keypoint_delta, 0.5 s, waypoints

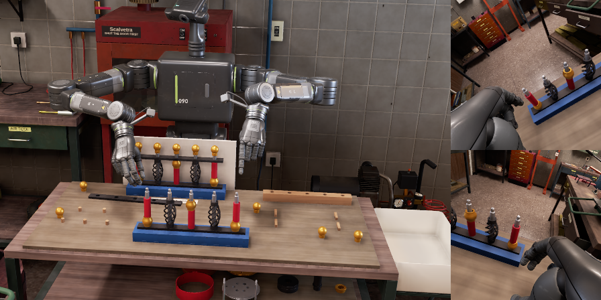R -249 730 1664, 37 92 -9, -15 -4 -99, 45, tips 15 17 125, 23 77 126, 6 77 125, -10 40 66, -22 39 60. L 68 662 1638, -14 99 1, 7 0 100, 71, tips 15 13 123, 15 -104 124, 6 -43 75, -10 -40 66, -21 -39 59. Base. Camera 1755, 1 35 94, 100 -3 0

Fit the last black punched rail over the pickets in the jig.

R500500500503501523496499478t501472498i493529498m500466452r500500500l500500500 L500500500t500499501i500499499m500500500r500500500l500500500 B500500500
